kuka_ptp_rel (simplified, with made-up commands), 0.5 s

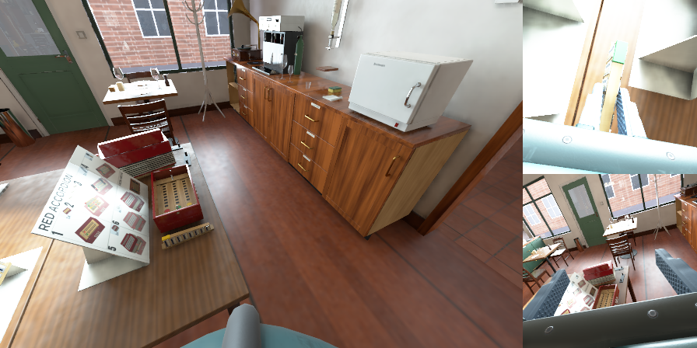R joints 85 52 -14 124 -102 80 38, 398 -194 702, 83 56 -7, 55 -83 -8, 110. L joints -25 37 49 118 -133 86 6, 321 559 195, 50 20 -85, 38 -93 1, 19. Torso joints 447. Base. Head -4 38. Camera 116 -6 628, 78 -6 -62, -7 -100 0

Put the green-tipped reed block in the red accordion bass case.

L: GRIP(0.2)
SET_base({forward 12.3, left -28.8, turn_left 2.94})
